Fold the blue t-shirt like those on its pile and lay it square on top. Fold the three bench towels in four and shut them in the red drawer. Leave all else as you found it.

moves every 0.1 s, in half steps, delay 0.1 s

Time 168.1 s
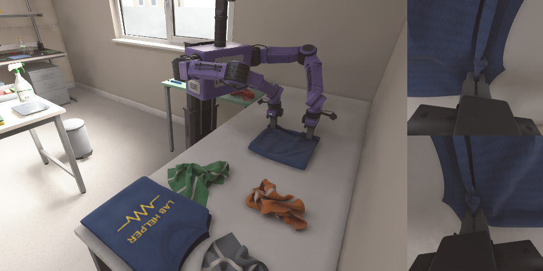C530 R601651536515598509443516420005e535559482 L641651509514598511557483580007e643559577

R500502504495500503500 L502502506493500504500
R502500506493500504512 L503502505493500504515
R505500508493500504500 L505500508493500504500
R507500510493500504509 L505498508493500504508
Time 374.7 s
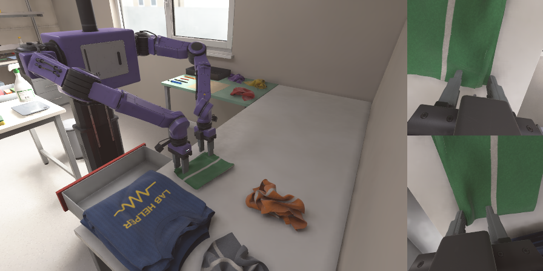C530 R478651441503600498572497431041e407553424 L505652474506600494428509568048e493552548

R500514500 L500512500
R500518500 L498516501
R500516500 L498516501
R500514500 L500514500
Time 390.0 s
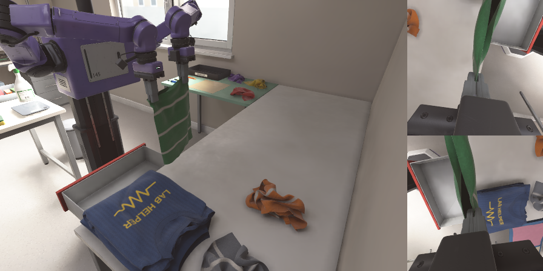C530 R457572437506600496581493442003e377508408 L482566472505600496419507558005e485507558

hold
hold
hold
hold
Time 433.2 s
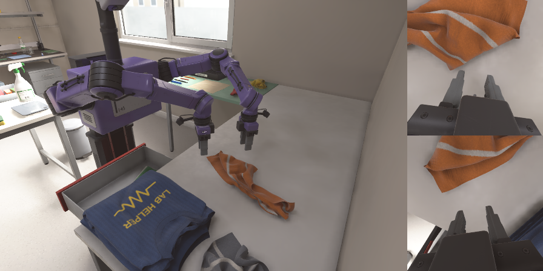C530 R501633451502600498513498401041e434546411 L548635460499600500481500598040e521558536

R519510544503522500500 L518504461500540500500
R519510544504522502500 L517504459499538498500
R518510539503522500500 L513504462499536498500
R516508533501520502500 L513504465497532500500
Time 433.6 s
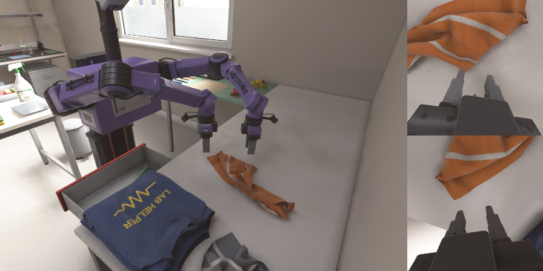C530 R505635459501600500499500400041e438547418 L552635453499600500505500600040e520561528

R514506525501516502500 L511504471500524500500
R509504518501510502500 L507504479500518500500
L503502488
hold
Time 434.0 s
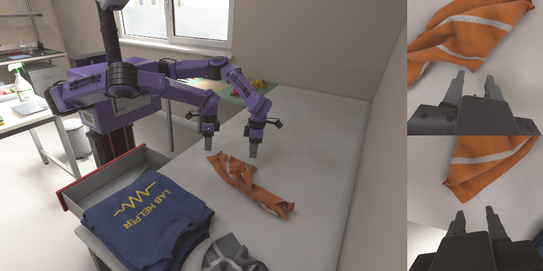C530 R507636462500600500491500400041e440549422 L553636449499600500518500598040e520563523

R500500500
hold
hold
R503506500500496500500 L498506497500502500500e502510499
R505512504500490500500 L498512494500504500500
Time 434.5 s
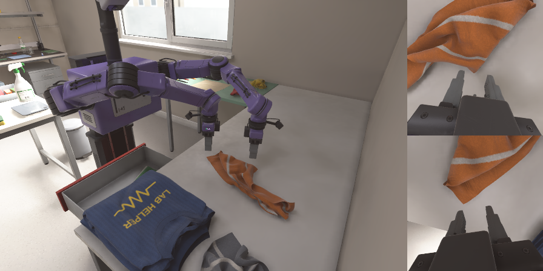C530 R507636462500600500492500400041e440549422 L553636449499600500518500598040e520564523

R509520508500484500500e510526503 L495520491500508500500
R513528510500476500500 L495526486499510498500
R517534512500470500500 L492534483500514500500
R517538512500466500500 L492538483500516500500
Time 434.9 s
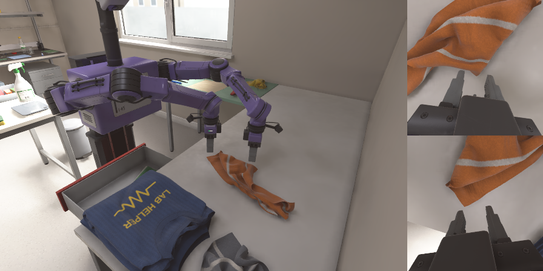C530 R509641464500600500505500400041e442554424 L552641446500600500524500597040e520567521

R516538511499464498500 L493538485500516500500
R512538509500464497500 L493538488500516500500
R506536505500466497500 L495536491499514498500
R502536503500472500500 L498536494499512498500
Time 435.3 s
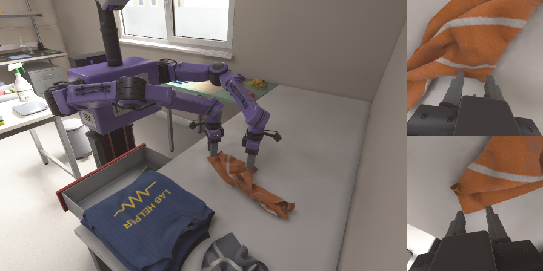C530 R511648466500600500527500404041e444561425 L551648444499600500533500594040e519571518

R501534502 L499534498
R501534502500492500500e503528500 L500534500500504500500
R501530502 L500530500
R500526500 L500524500
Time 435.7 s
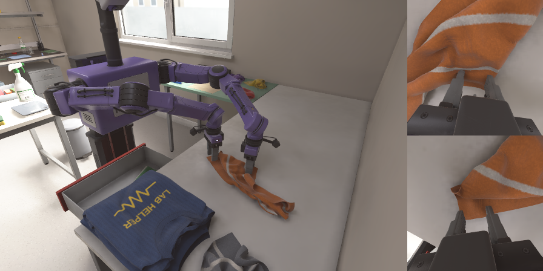C530 R511654466500600500534500406041e445566426 L551654444500600500537500593040e518574517

R499518498 L499518498
R500512500 L498514501
R500506500
hold
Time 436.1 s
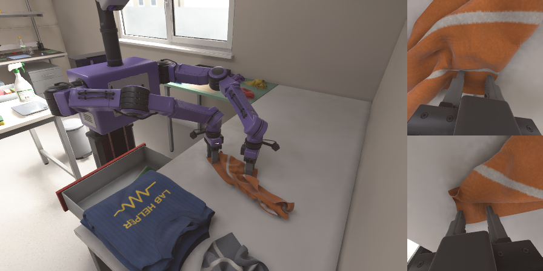C530 R511656466500600500534500406041e445567426 L551656444500600500537500593040e518575516

L500506500
hold
hold
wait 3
R500502500500500500492 L500506500500500500493
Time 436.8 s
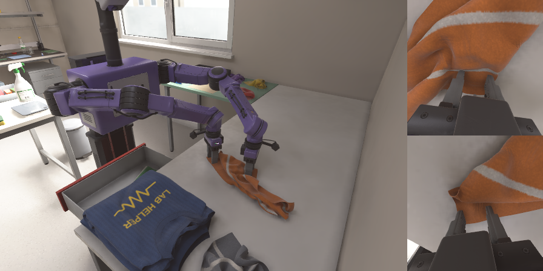C530 R511656466500600500534500406041e445567426 L551656444500600500537500593040e518575516

hold
L500504500501500502493
hold
hold
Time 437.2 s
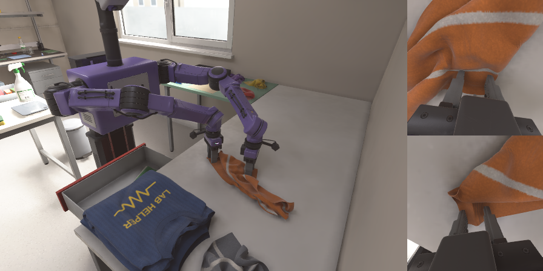C530 R511656466501600500534500406033e445567426 L551656444500600500537500593040e518575516

hold
R500502500500500500496 L500504500500500500494
hold
hold
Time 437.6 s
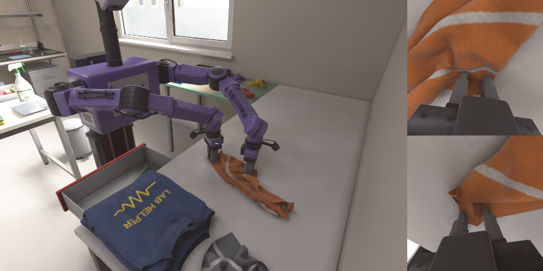C530 R511656466501600500534500406029e445567426 L551656444500600500537500593028e518575516

R502502499501500502494 L501506502500500500495
hold
L501506502500500500497
hold
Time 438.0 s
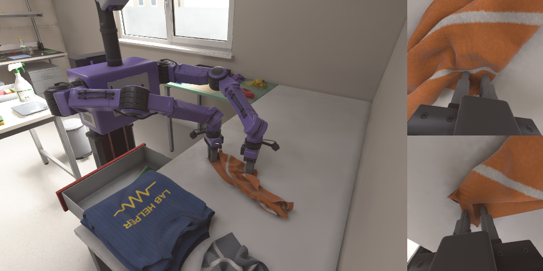C530 R511656466500600501534500406023e445567426 L551656444500600500537500593021e518575516

R500502500500500500494 L500504500500500500496
hold
hold
L500506500500500500497
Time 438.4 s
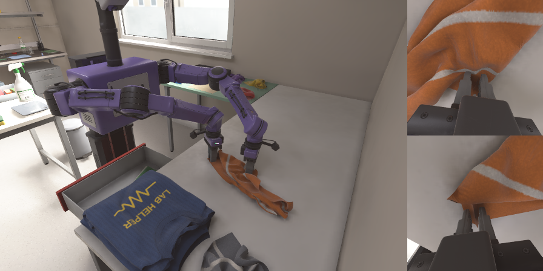C530 R511656466500600500534500406017e445567426 L551656444500600500537500593018e518575517

R502502499500500500494 L500506500500500500492
hold
hold
hold
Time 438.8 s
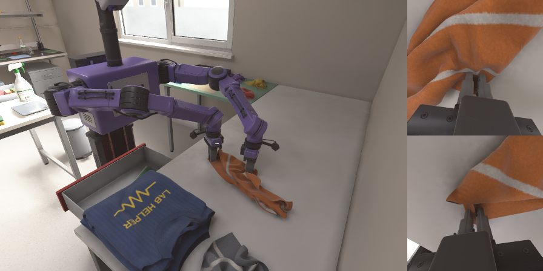C530 R511656466500600500534500406011e445567426 L551656444500600499537501593011e518575517

R500502500500500500497 L500506500501500502496
L500506500501500502504
hold
L501506502500500500490
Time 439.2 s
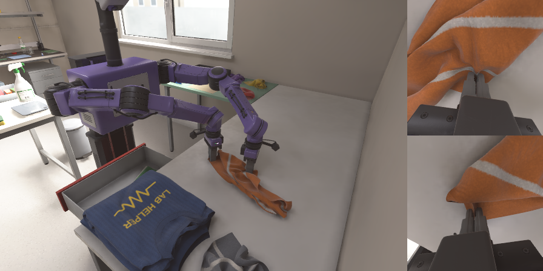C530 R511656466500600500534500406006e445567426 L551656444499600500537500593006e518575516

R502502499500502500495
hold
hold
hold
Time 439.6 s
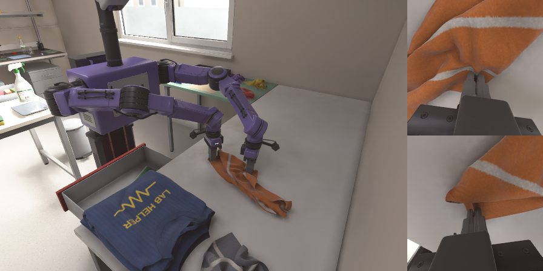C530 R511656466500600500533500406003e445567426 L551656444500600499537501593006e518575516

hold
hold
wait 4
R499490498500498500500 L503492500500496500500
R496476495500496500500 L507478502500494500500
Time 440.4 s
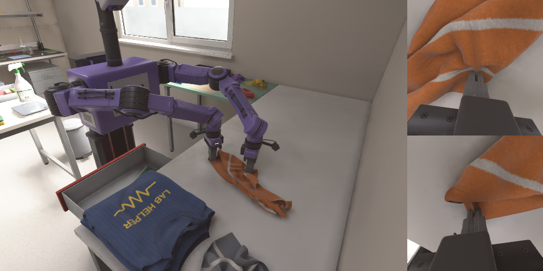C530 R511656466500600500534500406003e445567426 L551656444500600500536501593002e518575517

R491454489500494500500 L511456504500488500500e504484512
R488438484500492500500 L513438507500484500500
R482426476500490500500 L515424509500478500500
R480422470500486500500e477454457 L515420513500472500500
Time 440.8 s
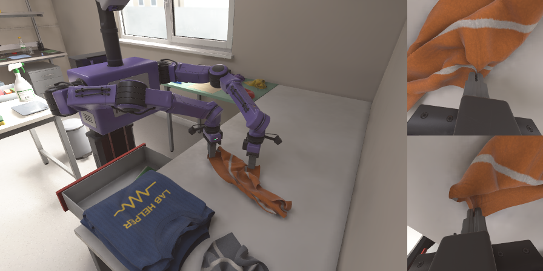C530 R510646463501600500538500407003e443559422 L553646445500600499528501596002e519570519

R479422460501484502500 L514424515501466502500
R481428449500484503500 L513428517501464502500
R482432441498484501500 L512432516501462502500
R483436439498484501500 L512434516500462500500
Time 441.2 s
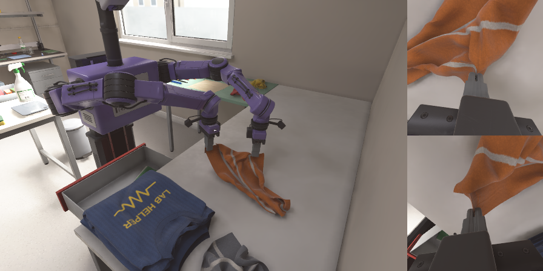C530 R506633455500600500547500411003e438552413 L556633448499600499507501600002e519563522

R485436435500484500500 L511436514502462499500
R487436434501484502500e466478456 L510436513502462499500e497472510
R491434433500484500500e467480460 L507434509501462502500
R495434435498482501500e469484466 L505434509501462502500
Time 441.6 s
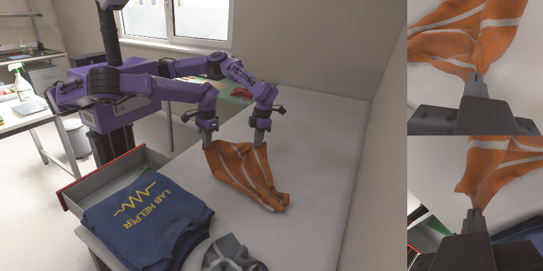C530 R504621444500600501555500417003e431547405 L558622450500600500483500599002e519557524

R498434436498482501500 L501434512500462500500
R501434433498482501500 L495432514500462500500
R506432429500482500500 L491432515500462500500
R510432429500480500500 L488432517501462502500
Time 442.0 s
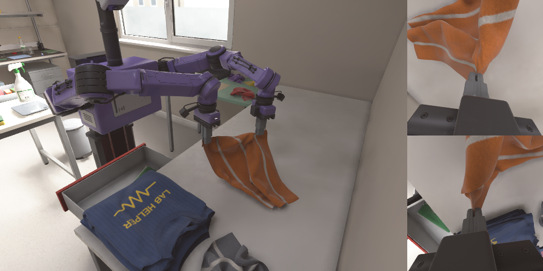C530 R504608430500600500565500424003e426544401 L557608453500600500458500591002e517551526

R515432428500480500500 L485432517501462502500
R517432431500480500500e495498496 L485430517500462500500
R520430434500482500500e501500502 L485428514500462500500
R521428438500482500500e509500511 L487426513500464500500
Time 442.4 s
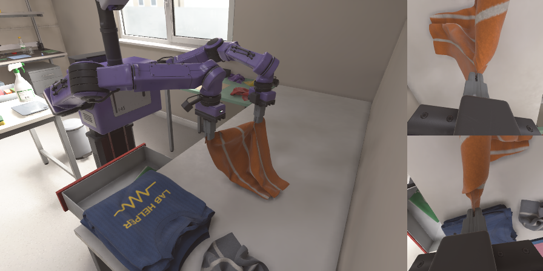C530 R507597419500600501573501432003e425543400 L555597455500600499440500580002e515543529

R523424442497484500500e514496522 L488424507501466502500
R524424446499486498500 L488424504501468502500
R526426452499488498500 L488426501503472500500
R524434459500490500500 L488434501502474499500
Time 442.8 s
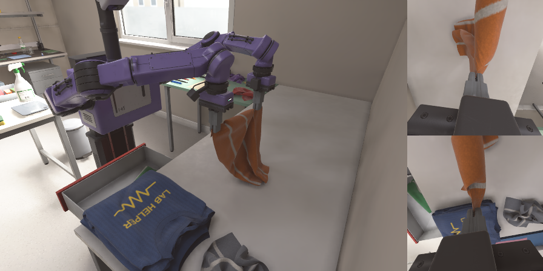C530 R511584409500600501579500439003e428542405 L553584456499600500425500566002e511536529

R520448470498492501500 L489446499500480500500
R514462479498494501500 L494462499500486500500
R509478488 L497478500
hold
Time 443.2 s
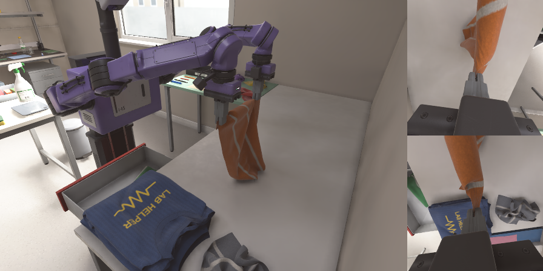C530 R514576405500600500581501442003e434543413 L551576456500600500419500558002e509533527

L499498498500498500500
hold
hold
hold
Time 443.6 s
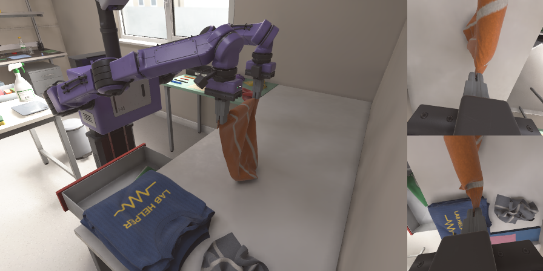C530 R514575404500600500582500442003e434543414 L551575456500600500418500558002e508533527

R500494500 L500494500
R500484500e497482492 L500484500e504488502
R500468500e497466492 L500468500e504472502
R499452498e497448492 L498452501e504454502
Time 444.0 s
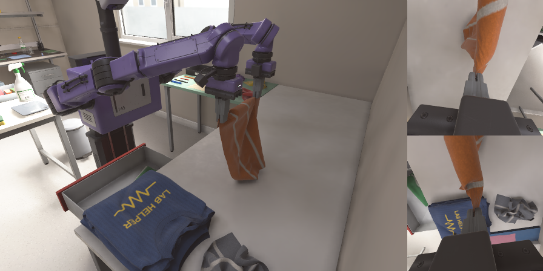C530 R515573404500600500582500442003e434541413 L552573456500600500418500558002e509531527

R497440500e500444503 L498438501e499446498
R498432501e502444509 L498432501e495442496
R500436500e502446506 L500436500e498444497
R500442500e501446504 L500442500e499444498
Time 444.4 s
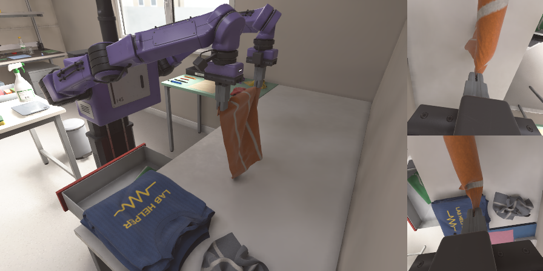C530 R514562404500600500582500442003e435531414 L551562456500600500418500558002e509521526

R500446500e500446500 L500444500e500446500
R500444500e500444500 L500444500e500446500
R500446500e499446498 L498446501e500446500
R500446500e499446498 L498448501e500446500
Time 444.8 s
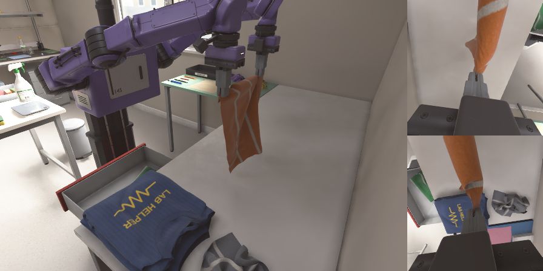C530 R514552404500600500581500442003e435521414 L551552456500600500418500558002e509511526

R500446500e499446498 L500446500e500446500
R500450500e496444495 L500450500e501446502
R500460500e493448488 L500460500e502452503
R500476500 L500478500e502468503
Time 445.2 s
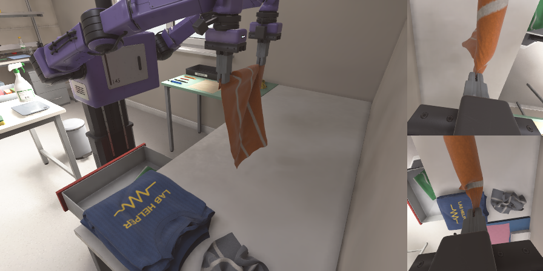C530 R514543404500600500582500442003e434511414 L551543456500600500418500558002e509501527

L500490500
hold
L500498500
hold
